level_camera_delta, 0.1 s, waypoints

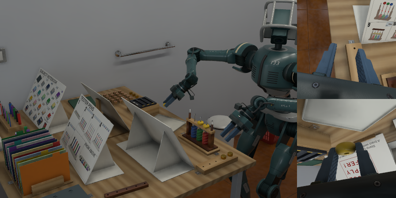R 99 875 2033, -70 71 -8, 12 0 -99, 32. L 338 797 1477, -69 70 -19, -28 -1 96, 35. Base. Camera 994, 0 38 92, 100 1 0

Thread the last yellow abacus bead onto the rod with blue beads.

R542433432500489500493 L500500501 B500499500
